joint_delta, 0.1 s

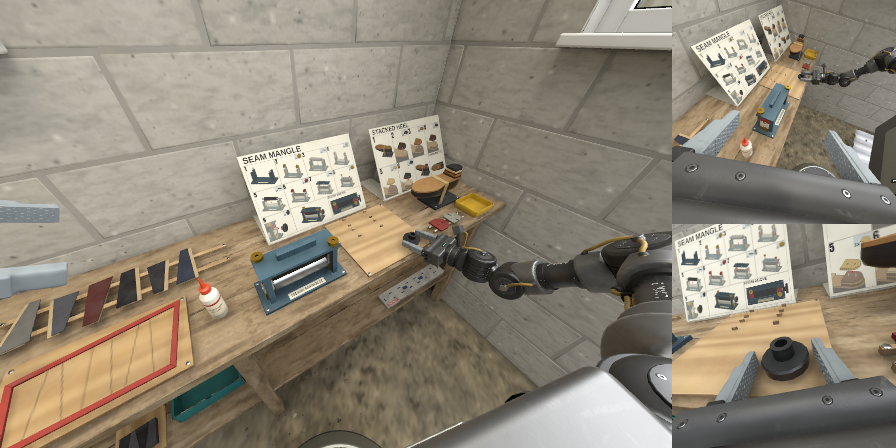R joints 66 70 -121 93 42 4 -101, 587 -440 841, 88 44 -18, 44 -90 0, 70. L joints 168 73 -126 142 -34 23 -56, 375 212 1217, 42 -75 -51, -88 -47 -3, 110. Torso joints 672. Base. Head -17 40. Camera 131 -25 1378, 73 -22 -65, -29 -96 0

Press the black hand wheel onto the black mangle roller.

R499500500499500501501460 B500500500 E499501
